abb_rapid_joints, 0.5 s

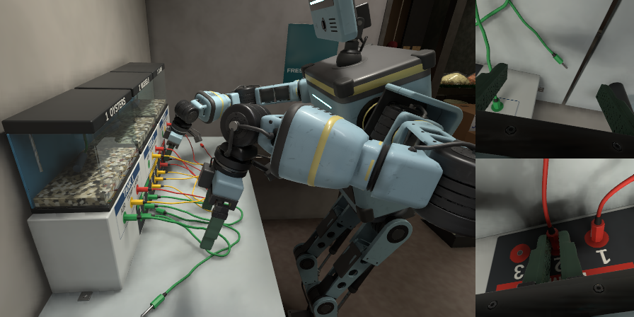R joints 94 30 -78 74 57 -72 46, 674 -207 56, 43 -1 -90, 0 100 -1, 12. L joints 127 74 -98 111 85 -80 38, 494 406 199, 33 1 -94, -1 100 1, 110. Torso joints 456. Base. Camera 478 856 545, -8 -90 -42, -100 7 3
T_ROB_R: MoveAbsJ [94.0,29.7,-77.9,73.8,57.1,-71.7,45.9], vmax, fine, tool0;
T_ROB_R: g_MoveTo 12.5;
T_ROB_L: MoveAbsJ [126.6,74.1,-98.1,111.2,84.5,-80.1,38.1], vmax, fine, tool0;
T_ROB_L: g_MoveTo 109.7;
Set_torso [456.2];
Set_base [0.0,0.0,0.0];

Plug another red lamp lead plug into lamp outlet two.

T_ROB_R: MoveAbsJ [94.1,30.0,-78.5,74.6,56.7,-71.2,46.8], vmax, fine, tool0;
T_ROB_R: g_MoveTo 26.5;
T_ROB_L: MoveAbsJ [126.4,74.2,-98.2,111.2,84.5,-80.0,38.1], vmax, fine, tool0;
